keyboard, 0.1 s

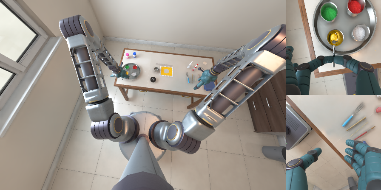R 621 942 486, 0 100 0, 74 0 67, 96, tips 0 -63 232, 37 60 234, 0 61 235, -37 60 235. L -255 1068 661, 7 97 24, 95 1 -31, 0, tips 0 15 207, 37 -154 214, 0 -9 210, -37 -155 214. Camera 1870, 0 93 36, 100 0 0

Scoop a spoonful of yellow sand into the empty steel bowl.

R> d1 L> a1 r3 s1 k4 j1
